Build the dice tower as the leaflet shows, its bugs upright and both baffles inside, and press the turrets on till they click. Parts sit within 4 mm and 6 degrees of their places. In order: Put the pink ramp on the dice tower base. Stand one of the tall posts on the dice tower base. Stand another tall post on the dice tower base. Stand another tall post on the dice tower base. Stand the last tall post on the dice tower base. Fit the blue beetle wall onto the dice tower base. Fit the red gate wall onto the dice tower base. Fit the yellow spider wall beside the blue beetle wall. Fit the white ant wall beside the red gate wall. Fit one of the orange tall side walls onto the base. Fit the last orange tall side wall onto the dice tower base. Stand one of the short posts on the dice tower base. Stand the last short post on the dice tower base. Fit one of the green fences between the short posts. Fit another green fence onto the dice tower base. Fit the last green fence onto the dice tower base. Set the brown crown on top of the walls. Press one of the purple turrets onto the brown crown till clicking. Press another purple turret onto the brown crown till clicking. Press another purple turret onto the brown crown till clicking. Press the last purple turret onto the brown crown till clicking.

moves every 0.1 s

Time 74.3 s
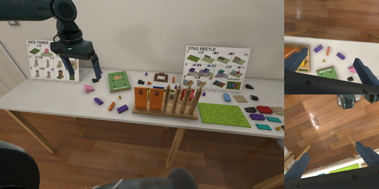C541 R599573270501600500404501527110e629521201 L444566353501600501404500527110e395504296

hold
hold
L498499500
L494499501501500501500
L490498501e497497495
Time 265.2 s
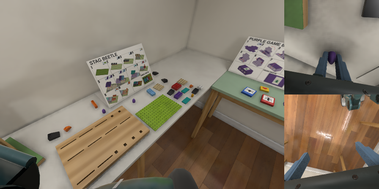C541 R610577261501600501404500527110e623517187 L304641289476597511460501408019e371557240

L501465500
L501451500500501500500
L501441500500506500500
L502438501500512500500
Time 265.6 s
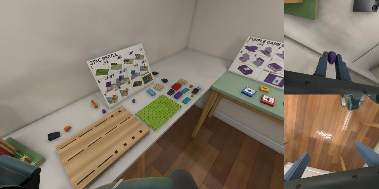C541 R610577261501600501404501527110e623517187 L304623289477596512457501410019e370547234

L504438503500517500500
L508439505500520500500
L517442508500522499500e503487487
L526447510500521499500
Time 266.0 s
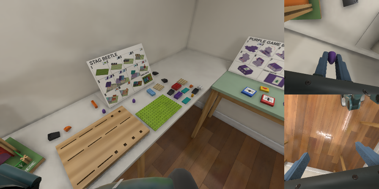C541 R610577261501600501404501527110e623517187 L308597290480596518435501424019e371540227

L537456514500519500500
L546466517500516500500
L552477518500510500500
L550489516
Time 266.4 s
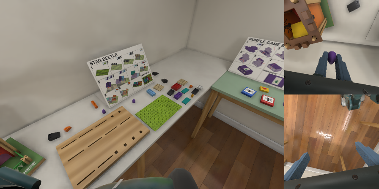C541 R610578261501600501404501527110e623517187 L325582297484596522420500440019e373536221

L536503512
L520512507
L507511503
L502504500500500499500
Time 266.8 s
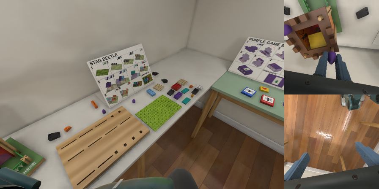C541 R610577261501600501404501527110e623517187 L335585300484596522419500441019e374536219

hold
hold
hold
L500504501
L500507501
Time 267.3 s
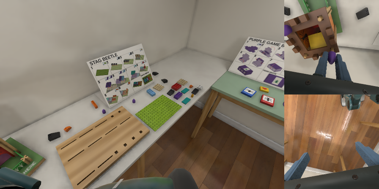C541 R610577261501600501404500527110e623517187 L336585300485596522420501441019e374536219

L500509500
L500508500
L501505500
L500502500
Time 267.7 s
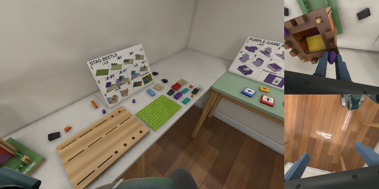C541 R610577261501600501404500527110e623517187 L336588300485596522420501441019e374536219

hold
hold
L500504500e500506499
L500507500e500504500
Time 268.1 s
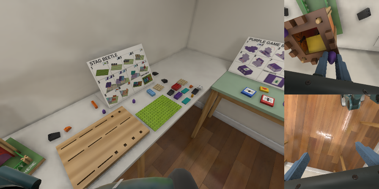C541 R610578261501600501404500527110e623517187 L335589300485596522420501441019e374537219

Le500502500
hold
L500502500
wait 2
L500505500
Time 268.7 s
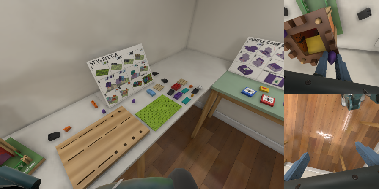C541 R610577261501600501404500527110e623517187 L335590300484596522420501441019e374537219

L500507501
L500510500
L499512501
hold
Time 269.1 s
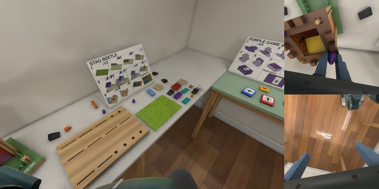C541 R610578261501600501404500527110e623517187 L335590301484596523420500440019e373538219

hold
hold
L500505500
L500501500499500499510
hold
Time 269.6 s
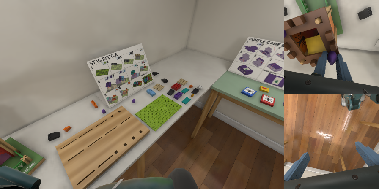C541 R610577261501600501404500527110e623517187 L335590300484596522420500440027e374537219

L500500500
hold
L500499500
hold
hold
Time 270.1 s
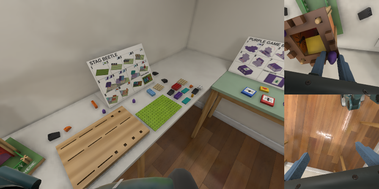C541 R610577261501600501404500527110e623517187 L335590300484596522420501440029e374537219

hold
L500490500
L500478500
L502460501
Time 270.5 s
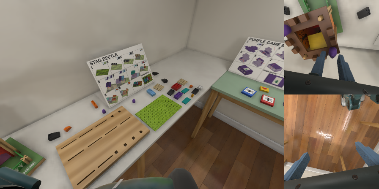C541 R610577261501600501404501527110e623517187 L335586300484596522420501441029e374536219

L506448504499502500500
L521453515499506499500e495490515
L536468527498511499500e493497520
L547489535497515499500e492499525
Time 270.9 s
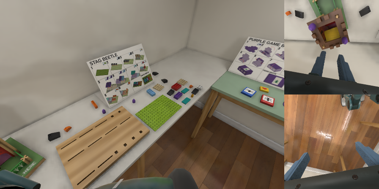C541 R610577261501600501404501527110e623517187 L346567308487597522414500450029e372533224

L552505538497518498513
L554517539496520498500
L554521538496521498500
L554523537496522498500
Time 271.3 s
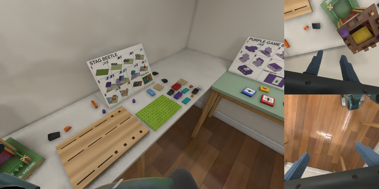C541 R610577261501600501404500527110e623517187 L368574323495598518403500476042e369532237

L554523537496523499500
L554522537496523499500
L553520537496523500500
L553519537495524500500
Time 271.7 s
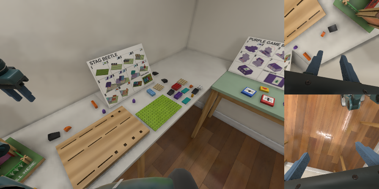C541 R610577261501600501404500527110e623517187 L390583339501599512400500510042e369535257

L554518537495524500500
L554517536496522501500
L554517536497521501500
L554517536497520501500e528513557
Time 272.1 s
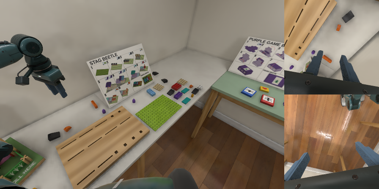C541 R610577261501600501404501527110e623517187 L413590354503600505409501540042e375541282

L553520536497520502500e533512554
L551526535498518502500e536512549
L547535531498515502500
L540545527499509501500
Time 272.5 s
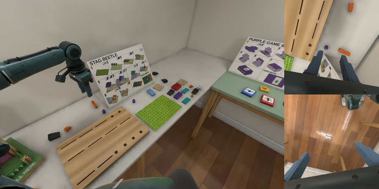C541 R610577261501600501404501527110e623517187 L434602368501600500421500561042e390547303

L532554522500504500500
L521560516
L512560510
L505548504
